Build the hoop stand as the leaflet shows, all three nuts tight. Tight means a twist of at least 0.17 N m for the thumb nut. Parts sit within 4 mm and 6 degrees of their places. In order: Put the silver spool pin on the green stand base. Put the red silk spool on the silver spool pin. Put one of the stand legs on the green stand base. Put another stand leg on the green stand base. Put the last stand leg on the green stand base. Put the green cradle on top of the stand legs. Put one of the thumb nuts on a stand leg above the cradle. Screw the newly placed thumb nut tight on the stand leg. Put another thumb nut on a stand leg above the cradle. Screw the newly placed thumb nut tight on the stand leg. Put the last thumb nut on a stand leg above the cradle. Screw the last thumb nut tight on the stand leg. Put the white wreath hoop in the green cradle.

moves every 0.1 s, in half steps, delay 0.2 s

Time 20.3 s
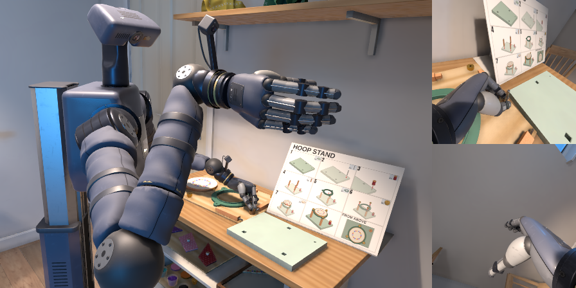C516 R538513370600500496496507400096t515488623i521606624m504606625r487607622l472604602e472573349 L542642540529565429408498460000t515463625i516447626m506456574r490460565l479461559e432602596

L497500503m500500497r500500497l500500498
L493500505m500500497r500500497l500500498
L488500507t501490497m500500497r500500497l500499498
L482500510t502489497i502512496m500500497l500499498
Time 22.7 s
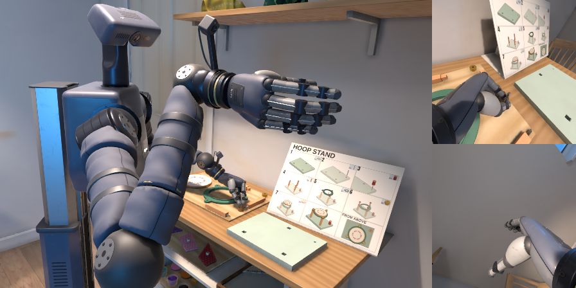C516 R538513370600500496496507400096t515488623i521606624m504606625r487607622l472604602e472573349 L531639545526571434408496460000t515463624i517449625m506455563r490457556l478458551e424594602

L499482498
L500490500
hold
hold
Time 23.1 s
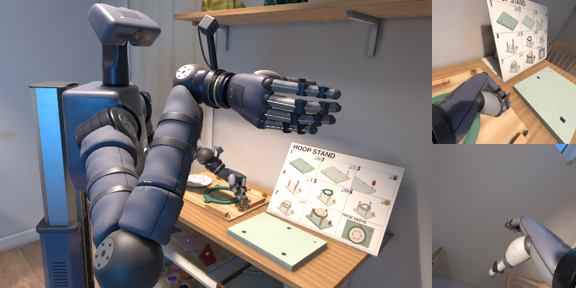C516 R538513370600500496496507400096t515488623i521606624m504606625r487607622l472604602e472573349 L531635545526571434408496460000t515463624i517449625m506455563r490457556l478458551e425593603

Lt504487496
hold
L506498493
L514496486t500488496i502510496
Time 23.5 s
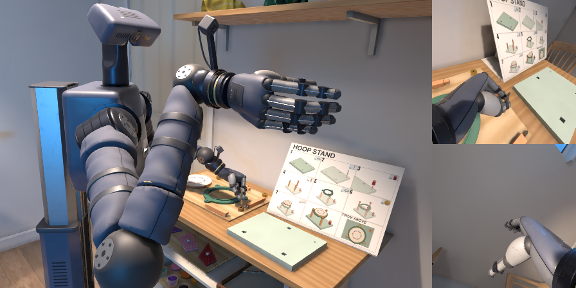C516 R538513370600500496496507400096t515488623i521606624m504606625r487607622l472604602e472573349 L531635545525571434408496460000t516461624i517451625m506455563r490457556l478458551e425592603

L527494471
L542494456499500503500
L558494441
L566496431
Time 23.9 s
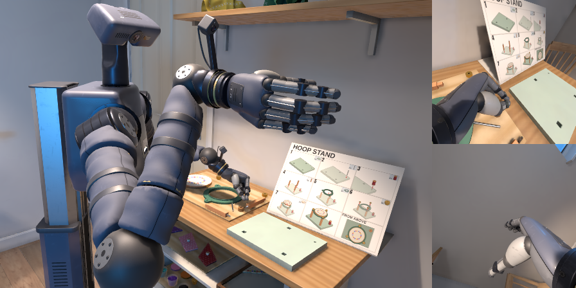C516 R538513370600500496496507400096t515488623i521606624m504606625r487607622l472604602e472573349 L536634541525571434408496460000t515460624i518451625m506455563r490457556l478458551e428596601

L571498427501500502500
L571496427t500496499i500504499r500500499l500500499
L569496428499498503500t500497499i500503499m500500502r500501501l501500501
L570496429i500503499m500501503r500501503l501501502
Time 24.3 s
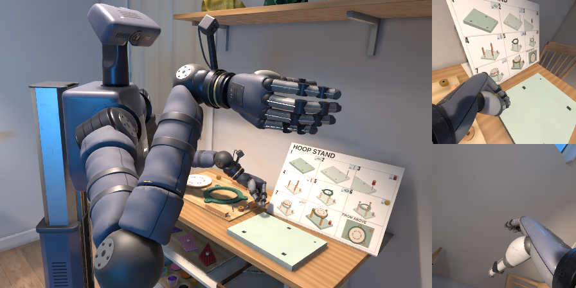C516 R538513370600500496496507400096t515488623i521606624m504606625r487607622l472604602e472573349 L551634525524571434408494461000t515460624i518450625m506455563r490457556l478458551e444609588

L572496429m500501504r500501503l501501503
L571496427501500502500t500497499r500501503e578504433
L571496427m500500502e576496433
L570498429i501503499l500500501e570492429
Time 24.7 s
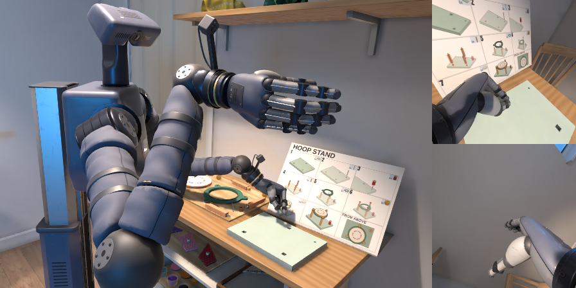C516 R538513370600500496496507400096t515488623i521606624m504606625r487607622l472604602e472573349 L568633507523571433409492460000t515461624i517450625m506456567r490458559l479459554e466614569

L565500432498498501500e564488430
L560502436
L547510452
L532516467501500502500
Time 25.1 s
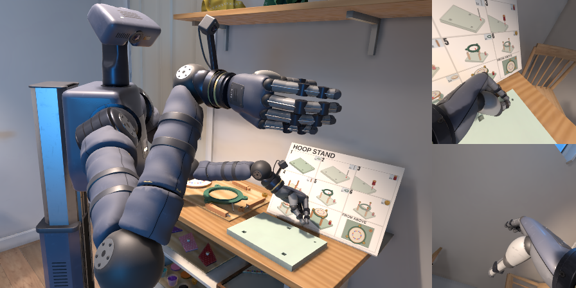C516 R538513370600500496496507400096t515488623i521606624m504606625r487607622l472604602e472573349 L582633494522571433409491460000t515461624i517449625m506456568r490459560l478459554e477612558

L515518485
L505512496
L500508500
hold
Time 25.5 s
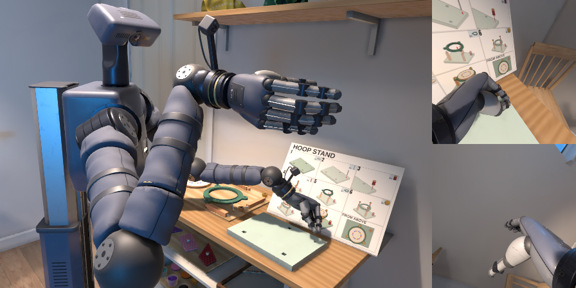C516 R538513370600500496496507400096t515488623i521606624m504606625r487607622l472604602e472573349 L588636487521571433409490460000t515461624i518449625m506456568r490459560l478459554e484610549

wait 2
Lt500503500i499494501m500500501
Lt500516503i498478504m500500502r500500501l501501501
Lt499535503i498458502m500500504r500500502l500500501
Lt500542500i499458498m500500505r500501505l501501503
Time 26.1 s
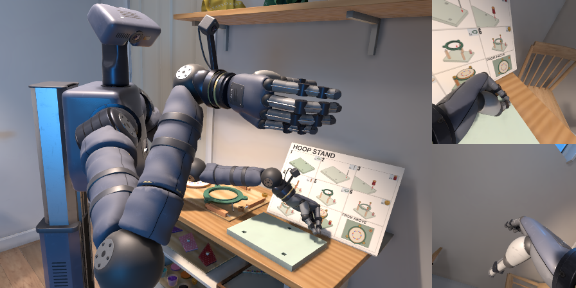C516 R538513370600500496496507400096t515488623i521606624m504606625r487607622l472604602e472573349 L588637487522571433409490460000t515461624i517448626m506456568r490459560l478459554e484610548

Lt501533497i500467495m500501504r500501505l500502503
Lt501520495m500500503r500501503l500501503
Lm500500501
Lt500504499l500500501
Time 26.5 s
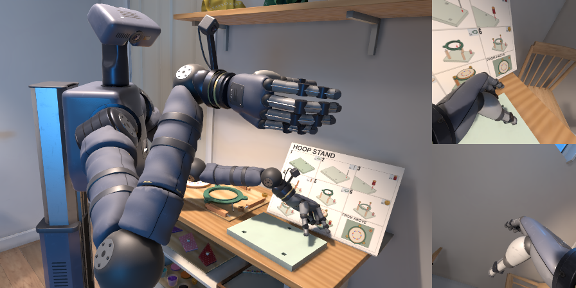C516 R538513370600500496496507400096t515488623i521606624m504606625r487607622l472604602e472573349 L588637487522571433409490460058t515503626i515404627m506457573r490460565l479461557e484610548

Lt501501500
hold
L497498503500498500500t499489501i499507501
L492492508498494505500i500512501
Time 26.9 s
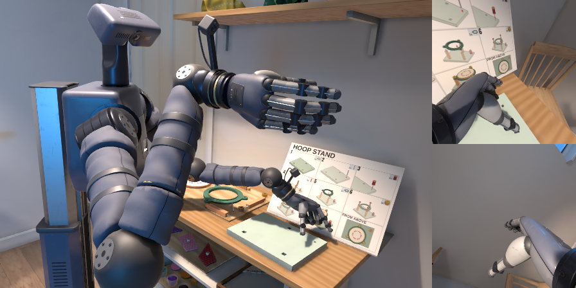C516 R538513370600500496496507400096t515488623i521606624m504606625r487607622l472604602e472573349 L588637487522571433409490460071t516512623i516396624m506457574r490460566l478461559e484610548

L485480517497486514500t499487500i500512500
L475466528497478523500t500490496e505492517
L465458536495470530500t501488489i500509488e511484530
L461454542495466535500t501488483i500512482e514484522
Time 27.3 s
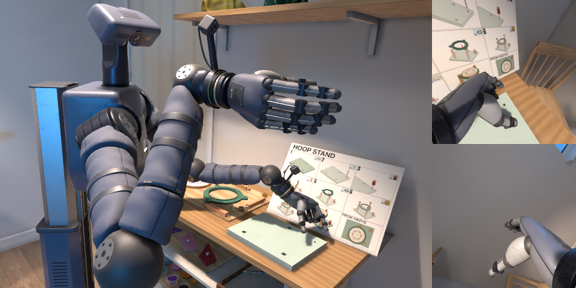C516 R538513370600500496496507400096t515488623i521606624m504606625r487607622l472604602e472573349 L585634490522572434413483453050t515499624i515410626m506457574r490460566l478461559e484610550

L457456546495464539500t501491486i501510484e512486508
L457460546493462540500t500488492i501509492e515480511
L457466546493462540500t501490498i502510499e520474522
L457474548494462542500t501490500i501509501e520478516
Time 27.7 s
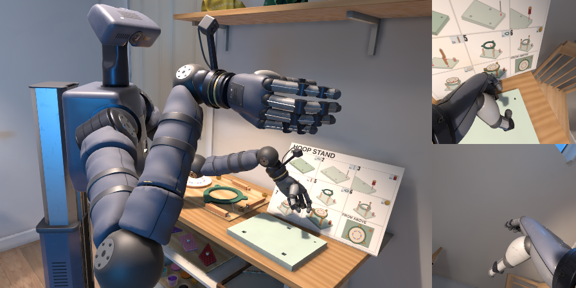C516 R538513370600500496496507400096t515488623i521606624m504606625r487607622l472604602e472573349 L576624500520574436436460434029t516484607i516423608m506457574r490460566l478461559e486607554

L457480548494462542500t500500499i500501499m500500499e515484505
L457484546493462540500t499505500i500501500m499500500e511488500
L457486546495462539500t500498500i500504500m500500501e511482515
L457490546495462541500t500502500i500503500m500500501e513466542
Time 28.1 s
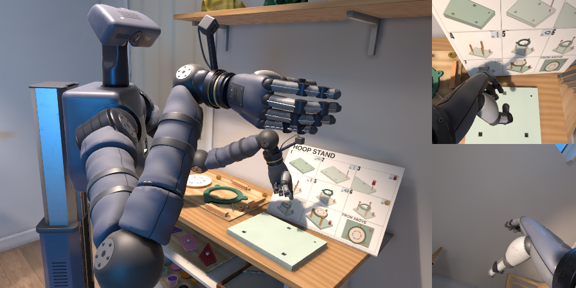C516 R538513370600500496496507400096t515488623i521606624m504606625r487607622l472604602e472573349 L567619510516576437472443423017t517476606i517431607m506457574r490460566l478461559e489603556

L457494548494462542500t501500500e513444573
L456498551493462540500t501496500i500502500e507436584
L456500551493462540500t500496500e501438575
L456502549492462542500t500495500e494448563
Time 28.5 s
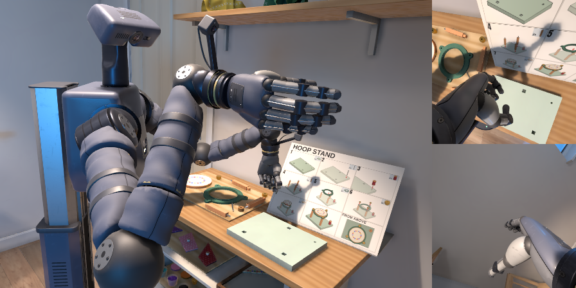C516 R538513370600500496496507400096t515488623i521606624m504606625r487607622l472604602e472573349 L557617520512578438513437424017t517477607i517434607m506457575r490460566l478461559e491593569

L456506549492462542500t500500499e490458554
L457510548493462540500t500498499i500504499m500500498r500500499l501499499e484466550
L458512550493462540500t500499500i500501500m500499500r500500501l501500500e481466547
L458516550493462540500t500498500i500502499m500500499r499500500e478466546
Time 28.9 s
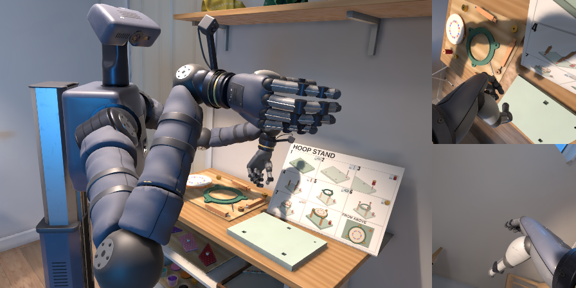C516 R538513370600500496496507400096t515488623i521606624m504606625r487607622l472604602e472573349 L547618531507577437552443436012t517473606i517435608m506457574r490460566l478461559e489584582

L456520549493462540500i500498500m500500501r500500501l500500501e476466545
L456526549493462540500e474470541
L457532548492462538500e474472537
L457540546492462538500e478462535
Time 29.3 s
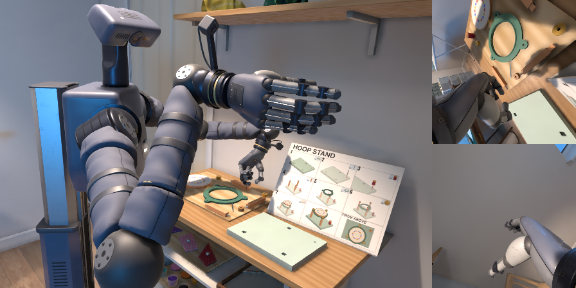C516 R538513370600500496496507400096t515488623i521606624m504606625r487607622l472604602e472573349 L539621540503576435579458456009t517471606i518437607m506457574r490460566l479461559e485578590

L458546546494464537500e484460529
L461552542495466535500e490478517
L466554532495472530500e492500506
L475552519496480521500e497516497
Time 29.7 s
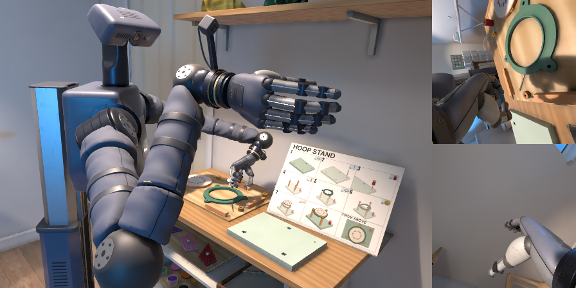C516 R538513370600500496496507400096t515488623i521606624m504606625r487607622l472604602e472573349 L529630550501573431597483483009t517471606i518435608m506457574r490460566l479461560e480571597

L485546506496488512500
L494534496
L498520494
L500508496
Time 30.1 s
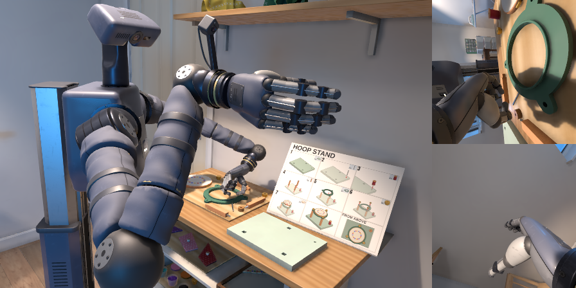C516 R538513370600500496496507400096t515488623i521606624m504606625r487607622l472604602e472573349 L524641555501571429600499500009t517471606i518435608m506457574r490460566l479461560e479573597

L499502498
hold
hold
L499508492501498502500t500496500i500505500
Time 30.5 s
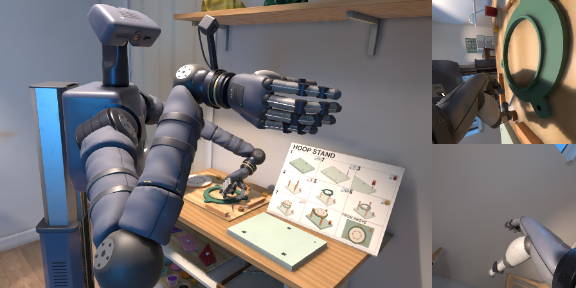C516 R538513370600500496496507400096t515488623i521606624m504606625r487607622l472604602e472573349 L523643554501570429600499500009t517471606i518435608m506457574r490460566l479461560e479574596

L499518483501496502500
L500526480500496500500t500496500i500505500
L500526485i501505500
L500520489t500498500i500505500
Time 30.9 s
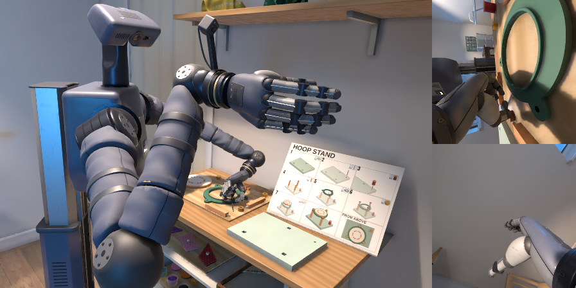C516 R538513370600500496496507400096t515488623i521606624m504606625r487607622l472604602e472573349 L523646552501571429600500502004t517467606i518439608m506457574r490460566l479461560e479576596

L500512494t500498500i500505500
L500506496t500498500i500505500
Lt500497500i500505500
Lt500497500
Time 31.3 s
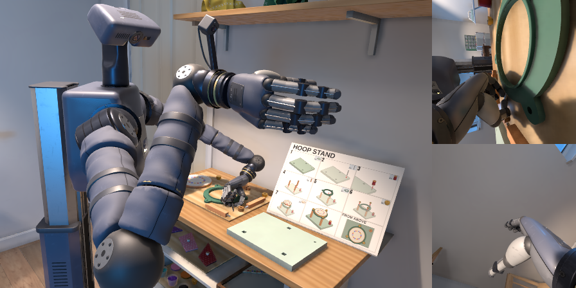C516 R538513370600500496496507400096t515488623i521606624m504606625r487607622l472604602e472573349 L523650550502571429600500503000t517465606i519444608m506457574r490460566l479461560e480578594

Lt500497500i500503500
Lt500496500
Lt501500499r500500499
Lt501498498i501504498m500500497r500500497l500500498
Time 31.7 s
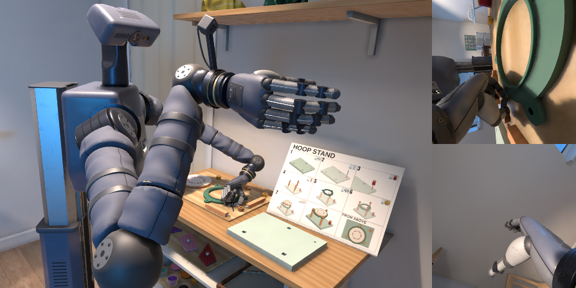C516 R537513370600500496496507400096t515488623i521606624m504606625r487607622l472604602e472573349 L523650550502571429600500503000t517462606i519446608m506457574r490460566l479461560e480578594

Lt501497497i501505497l501500497
Lm500500497r500500497
L503502501i501505498m500500497r500500497l501499497
L503500501m500500497r500500497
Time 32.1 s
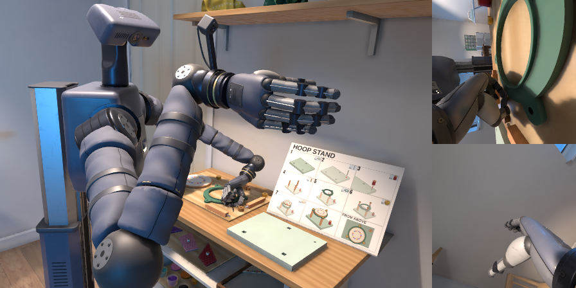C516 R537513370600500496496507400096t515488623i521606624m504606625r487607622l472604602e472573349 L523650549502571429600500503000t518462606i519446607m506457571r491460563l479461557e480578594

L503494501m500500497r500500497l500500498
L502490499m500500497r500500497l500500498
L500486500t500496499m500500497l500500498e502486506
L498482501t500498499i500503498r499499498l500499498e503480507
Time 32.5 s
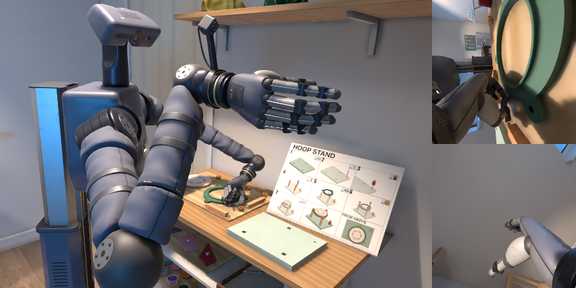C516 R538513370600500496496507400096t515488623i521606624m504606625r487607622l472604602e472573349 L523649550502571429600500503000t518462606i519447608m506457568r491460560l479460555e480578594

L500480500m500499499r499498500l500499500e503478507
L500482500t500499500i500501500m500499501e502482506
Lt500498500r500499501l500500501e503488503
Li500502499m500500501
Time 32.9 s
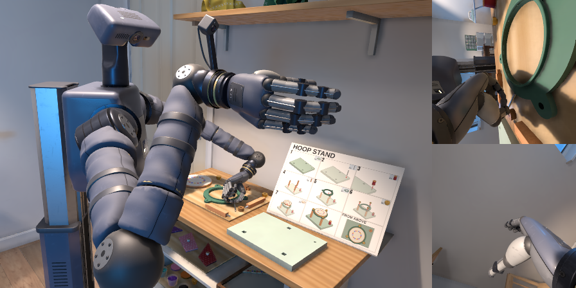C516 R538513370600500496496507400096t515488623i521606624m504606625r487607622l472604602e472573349 L523645549502571429600500503000t517461605i519449607m506456566r490459559l479459553e481573596

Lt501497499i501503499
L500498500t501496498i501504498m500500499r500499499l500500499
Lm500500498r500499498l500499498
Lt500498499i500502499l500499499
